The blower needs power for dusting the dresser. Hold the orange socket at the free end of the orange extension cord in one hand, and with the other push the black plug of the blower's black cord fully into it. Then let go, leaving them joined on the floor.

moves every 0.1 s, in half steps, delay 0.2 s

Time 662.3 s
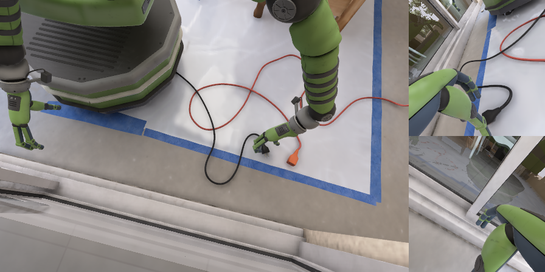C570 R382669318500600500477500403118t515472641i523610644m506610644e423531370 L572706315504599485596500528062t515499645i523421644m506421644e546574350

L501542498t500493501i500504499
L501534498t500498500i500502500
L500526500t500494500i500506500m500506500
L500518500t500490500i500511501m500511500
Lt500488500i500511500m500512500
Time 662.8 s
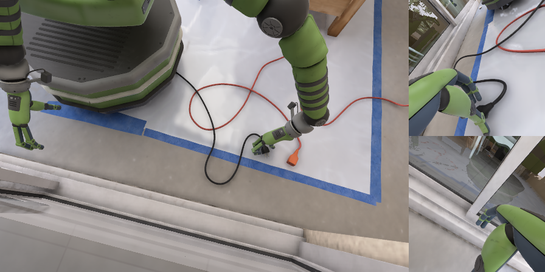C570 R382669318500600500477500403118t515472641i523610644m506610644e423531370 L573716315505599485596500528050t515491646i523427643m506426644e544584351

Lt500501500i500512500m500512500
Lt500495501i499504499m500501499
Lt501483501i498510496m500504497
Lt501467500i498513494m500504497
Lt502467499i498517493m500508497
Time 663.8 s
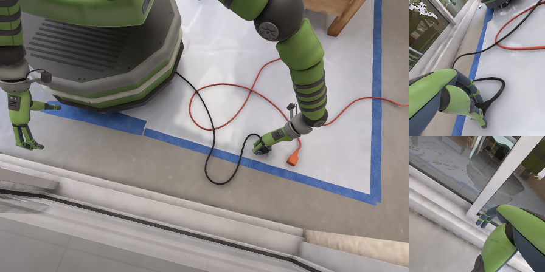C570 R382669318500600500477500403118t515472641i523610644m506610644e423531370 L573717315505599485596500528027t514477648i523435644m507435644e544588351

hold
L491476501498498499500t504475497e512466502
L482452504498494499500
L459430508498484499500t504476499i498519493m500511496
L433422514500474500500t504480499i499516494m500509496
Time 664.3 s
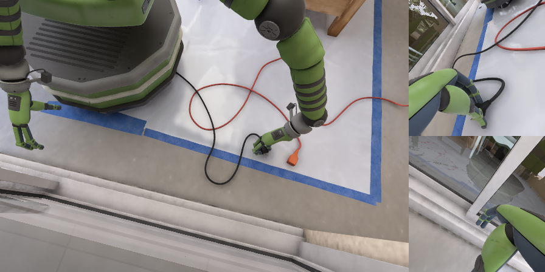C570 R382669318500600500477500403118t515472641i523610644m506610644e423531370 L572716316505599485596500528028t514478647i522435644m506435644e544587351

L406436519500464500500t503485500i499513495m500507497
Re500500500 L388454525500458500500t502488500i499512496m500508497e521392531
L377474527499454502500t501489500i499511496m500507497e523422547
L373484526499450502500t501490500i499512496e530450569
L375490522499450502500t501488500i498513496e535472590
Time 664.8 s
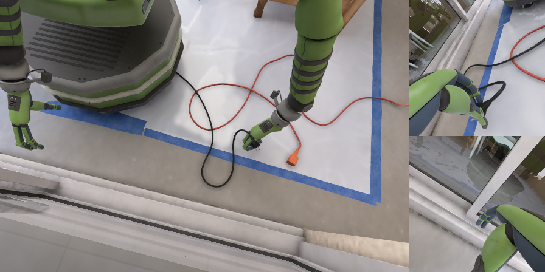C570 R382669318500600500477500403118t515472641i523610644m506610644e423531370 L558705318509599486588499547029t516478647i523435645m506435644e548562352

L379492517499450502500e542504618
L397494513499458502500t501487500e539526625
L418492508499468502500e531536614
L438494505499476502500
L445494503499480502500
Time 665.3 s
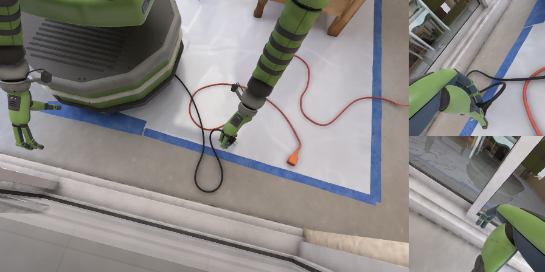C570 R382669318500600500477500403118t515472641i523610644m506610644e423531370 L534703322513599489568499574029t516479647i523435645m506435644e555557371

L444496501499478502500
Re502502501 L425498500499470502500e478490411
L413500500499460502500e470496391
L402500500500452500500e466514389
L401500497501450498500e460526394
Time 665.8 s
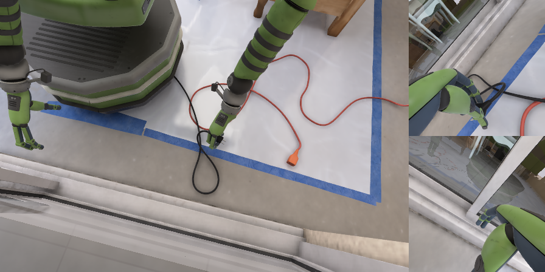C570 R382669318500600500477500403118t515472641i523610644m506610644e423531370 L521703323512599491554501584029t515479647i523435645m506435644e556559375

L400502495501450498500e463540410
L402502489501450498500e464552423
L404502488501450498500e465566438
L404502484500450500500e464574446
L405504480500450500500e460584451
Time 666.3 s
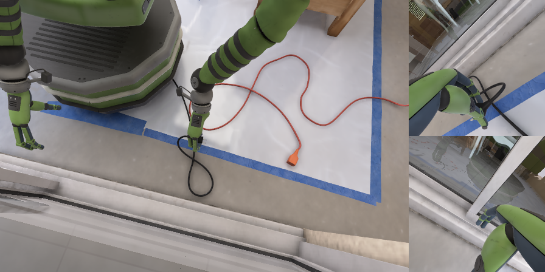C570 R382669318500600500477500403118t515472641i523610644m506610644e423531370 L502703322515599496522501597029t515479647i523435645m506435644e549564354

L408506477500450500500e457588454
L410508473500450500500e452592457
L413508470500452500500e447592459
L414510466500452500500e445594465
L418514463500452500500e441596470
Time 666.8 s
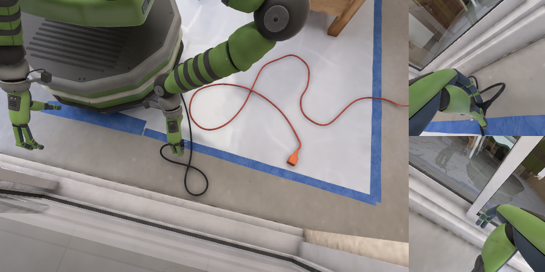C570 R382669318500600500477500403118t515472641i523610644m506610644e423531370 L483705317515599502488500599029t516479647i523435645m506435644e542580344

L421524465500452500500e435600474
L430532466498456499500e431598479
L442540472498464499500e439586486
L459544478498474499500e450568492
L475542487e465548498
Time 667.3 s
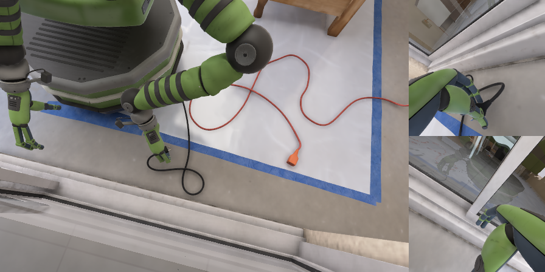C570 R382669318500600500477500403118t515472641i523610644m506610644e423531371 L467710311514599507456500590029t516479647i523435645m506435644e530599338

L488534493500492500500e477532500
L495520496e487518501
L499510497
hold
hold
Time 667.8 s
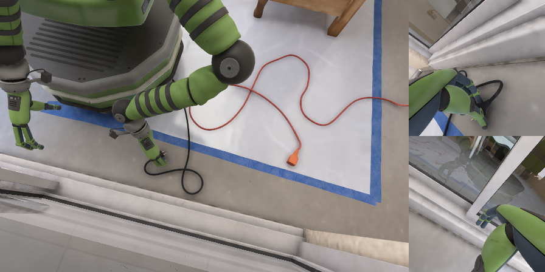C570 R382669318500600500477500403118t515472641i523610644m506610644e423531371 L463717308513599508448500585030t515479647i523435645m506435644e523609337

hold
Lt500487500i499512496m500506498
L500500500t500494500i500506498m500503499
L500502500t501500500i500499500m500499500
Lt501501500
Lt501501500i499498500m500498500
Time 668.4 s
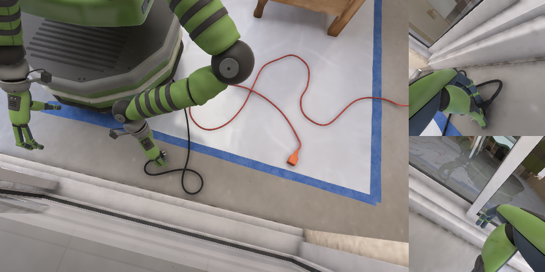C570 R382669318500600500477500403118t515472641i523610644m506610644e423531370 L463717308513599508448500585030t515480647i523435645m506435644e522610337

Lt500501500i500498500m500498500
R502498501t500503501i500497500m500497500 L500496500t500503500i500497500m500497500
R511504498499496497500t500508502i500492500m500492500 L502478501t500510499i500492499m500492499
R528510493498490495500t500510502i500488500m500488500 L504454501t500515498i500490499m500490499
R544516491498484493500t500510503i500488500m500488500 L513424500t500515498i500493499e532456501
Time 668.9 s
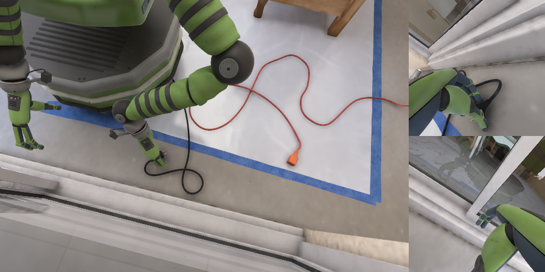C570 R382669318500600500477500403118t515473641i523610644m506610644e423531371 L463717308513599508448500585037t515484647i523432645m506432644e522610337

R554520488499480491500t500510501i500488500m500488500 L531406503497498503500t500506499m500497500e551438512
R561524486498478489500t500510500i500488500m500488500 L566418505495494507500t501500500e577430541
R563526485499478487500i500488500m500488500 L602442508491490512500t500497500e595420567
R566526484499478487500t500505500i500488500m500488500 L629470509490488516500t500498500e601420591
R566526484499476487500t500505501i500488500m500488500 L640484509487486517500e598420604
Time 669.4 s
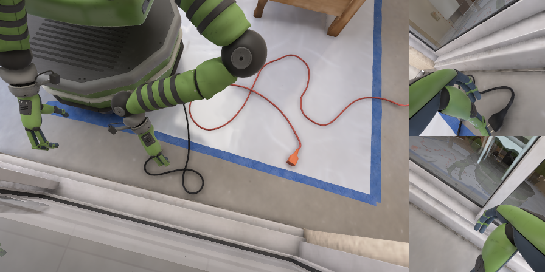C570 R391672316504600500487500401087t515489644i523591644m506591644e423533369 L467704309512599507447500585060t515498645i523423644m506423644e529601339

R566526482498476489500t500507499i500494500m500490500 L645492511487486517500e587424611
R566526484500476489500t500508499i500495500m500495500 L645496511487486517500e576424611
R568526484500476487500t500506500i500497500m500497500 L645498511487488517500e564430611
R566526484500478487500t500509501i500497500 L645498513486488516500e553438611
R565526481500478487500t500503501i500497500m500498500 L645498513486488516500e545442610
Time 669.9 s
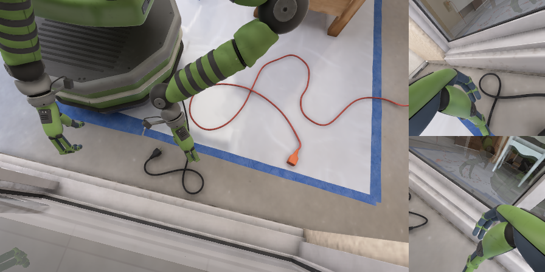C570 R405678313512599500503500400064t515497645i523577644m506575644e421537365 L493701310501600500439500580058t515495646i523423644m506423644e548585358

R566526482500478487500t500516503i499488497m500494498 L645498513486486516500e536448605
R566526482502476488500t500503500i500499500m500499500 L645496511486486516500e528458604
R566526484502476488500t500503499i500503500m500501500 L645496511486486516500
R566526482502476488500t500498499 L645498513484486515500
R566526482502476488500e479530471 L643498512484488515500
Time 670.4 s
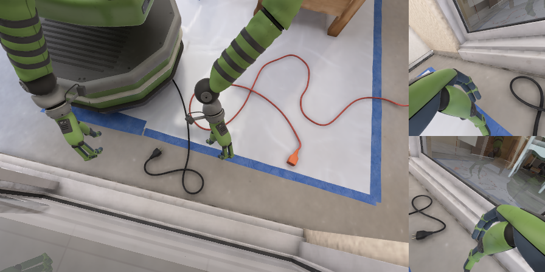C570 R418683310520598504519500402043t515510647i522567642m506570643e418542360 L522701311490599490433500574058t515495646i523423644m506423644e557574379

R566526482502476488500e479534471 L643498512484488515500
R566528482504478489500e477536470 L643498512484488513500
R564530483504478489500e475538469 L645498513483486513500
R564532483504478489500e475546469 L643498512483486513500
R562536482504478489500 L645498513483486513500
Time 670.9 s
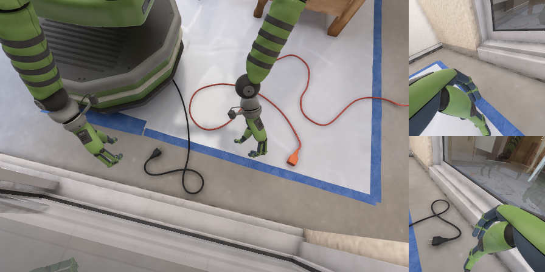C570 R432689306526596510535500406050t515509646i523573643m506573643e414548354 L550701313480596479426500568058t515495646i523423644m506423644e559571397

R560538482504480489500 L643500512483486513500
R555542484503482491500 L643506512483486513500
R552544485503482491500 L641514511483486511500
R545542487503484492500 L636524512483486511500
R540540489503486492500 L630532512484488509500
